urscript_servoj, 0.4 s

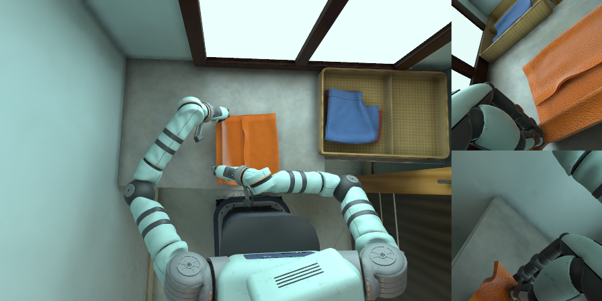R joints 45 13 -64 108 44 -69 40, 334 153 831, 7 19 -98, 37 91 21, 0, tips 12 30 105, 18 43 106, 4 44 106. L joints 48 41 -38 86 99 -82 -15, 525 146 829, -2 7 -100, -27 96 7, 0, tips 14 -32 105, 18 -37 104, 4 -41 105. Torso joints 242. Base. Camera 280 139 1989, 11 -1 -99, -5 -100 0
servoj([0.7900, 0.2331, -1.1229, 1.8832, 0.7743, -1.2127, 0.6916]) # right
rq_move(254) # right
set_thumb([0.012, 0.030, 0.105]) # right
set_index([0.018, 0.043, 0.106]) # right
set_middle([0.004, 0.044, 0.106]) # right
servoj([0.8436, 0.7123, -0.6656, 1.4940, 1.7277, -1.4254, -0.2602]) # left
rq_move(255) # left
set_thumb([0.014, -0.032, 0.105]) # left
set_index([0.018, -0.037, 0.104]) # left
set_middle([0.004, -0.041, 0.105]) # left
set_torso([0.242])
set_base([0.000, 0.000, 0.0000])

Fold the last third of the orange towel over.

servoj([0.7263, 0.3693, -1.0881, 2.0404, 0.7452, -1.1392, 0.6555]) # right
rq_move(255) # right
set_thumb([0.017, 0.066, 0.085]) # right
set_index([0.015, 0.018, 0.092]) # right
set_middle([0.004, 0.030, 0.098]) # right
servoj([0.9233, 0.6715, -0.7175, 1.5089, 1.7192, -1.4681, -0.1391]) # left
set_thumb([0.017, -0.068, 0.085]) # left
set_index([0.015, -0.019, 0.093]) # left
set_middle([0.004, -0.029, 0.098]) # left
set_base([0.000, 0.000, -0.0002])
